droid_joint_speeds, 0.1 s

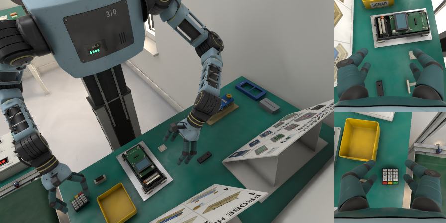R joints -49 21 15 130 28 -50 85, 319 -325 68, 55 6 -83, 12 -99 0, 60, tips 19 -38 131, 19 38 131, -19 39 131, -19 -39 131. L joints 32 37 -57 100 74 -68 34, 401 48 101, -9 -54 -84, -99 17 0, 93, tips 19 55 131, 19 -54 131, -19 -55 131, -19 54 131. Torso joints 862. Base. Camera 726 -189 741, -57 37 -73, 60 80 -6

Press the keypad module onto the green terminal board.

[0.09, -0.09, -0.13, -0.25, -0.11, 0.17, -0.04, 0.45, 0.000, 0.000, 0.000, 0.000, 0.000, 0.000, 0.000, 0.000, 0.000, 0.000, 0.000, 0.000, 0.00, 0.00, 0.00, 0.00, 0.00, 0.00, 0.00, 0.17, 0.000, 0.000, 0.000, 0.000, 0.000, 0.000, 0.000, 0.000, 0.000, 0.000, 0.000, 0.000, 0.000, 0.000, 0.000, 0.00]
